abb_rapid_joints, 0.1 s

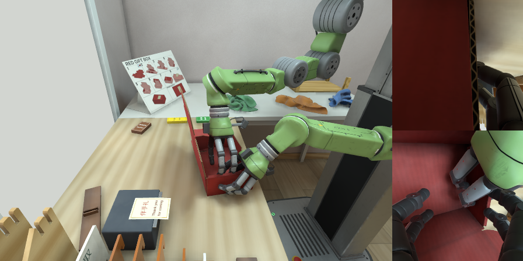R joints -21 4 70 23 57 -108 -37, 530 85 848, -1 41 -91, -7 91 41, 82, tips 18 -48 146, 18 50 146, -18 50 146, -18 -48 146. L joints -15 -43 64 76 1 -64 -49, 532 138 809, 71 5 -70, -8 100 0, 4, tips 18 12 145, 18 -9 142, -18 -9 145, -18 11 144. Torso joints 661. Base. Camera 662 552 1258, -10 -85 -51, -99 12 -1
T_ROB_R: MoveAbsJ [-21.4,4.5,69.9,23.3,57.4,-108.2,-36.7], vmax, fine, tool0;
T_ROB_R: g_MoveTo 82.3;
T_ROB_R: Set_thumb [18.3,-47.9,146.2];
T_ROB_R: Set_index [18.4,50.4,145.8];
T_ROB_R: Set_middle [-18.4,49.6,146.4];
T_ROB_R: Set_ring [-18.4,-47.7,146.4];
T_ROB_L: MoveAbsJ [-14.8,-42.6,63.6,76.4,0.9,-64.1,-49.0], vmax, fine, tool0;
T_ROB_L: g_MoveTo 4.5;
T_ROB_L: Set_thumb [18.0,11.8,144.6];
T_ROB_L: Set_index [18.4,-8.7,142.4];
T_ROB_L: Set_middle [-18.4,-8.7,145.2];
T_ROB_L: Set_ring [-18.4,11.1,144.1];
Set_torso [660.6];
Set_base [0.0,0.0,0.0];

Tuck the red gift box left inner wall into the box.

T_ROB_R: MoveAbsJ [-23.5,5.7,70.3,21.3,53.5,-111.5,-33.1], vmax, fine, tool0;
T_ROB_R: g_MoveTo 67.5;
T_ROB_R: Set_thumb [18.3,-37.5,146.2];
T_ROB_R: Set_index [18.4,46.6,146.8];
T_ROB_R: Set_middle [-18.4,47.4,146.4];
T_ROB_R: Set_ring [-18.4,-35.3,146.4];
T_ROB_L: MoveAbsJ [-14.9,-42.5,61.9,75.7,-0.8,-62.1,-48.5], vmax, fine, tool0;
T_ROB_L: g_MoveTo 0.0;
T_ROB_L: Set_thumb [18.7,2.9,140.8];
T_ROB_L: Set_index [18.4,-0.6,139.2];
T_ROB_L: Set_middle [-18.4,9.4,136.6];
T_ROB_L: Set_ring [-17.4,-4.6,136.9];
Set_torso [658.0];
Set_base [0.0,-0.1,0.0];
